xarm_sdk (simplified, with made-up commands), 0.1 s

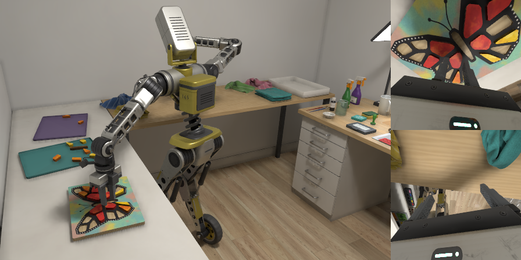R 320 -337 257, 0 0 -100, 0 -100 0, 110. L -227 654 51, 0 0 -100, 22 -97 0, 34. Base. Camera -1119 1179 750, 62 -68 -39, -74 -67 1
right.set_servo_cartesian([320.5, -337.4, 257.0, 180.0, 0.0, -0.1])
right.set_gripper_position(850)
left.set_servo_cartesian([-227.2, 654.4, 51.3, -179.9, -0.1, 12.9])
left.set_gripper_position(261)
base.move(0.0, 0.0, 0.0)

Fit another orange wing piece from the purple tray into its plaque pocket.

right.set_servo_cartesian([320.6, -337.4, 257.0, 180.0, 0.0, -0.1])
left.set_servo_cartesian([-200.0, 660.8, 64.3, -180.3, -0.4, 11.4])
left.set_gripper_position(315)
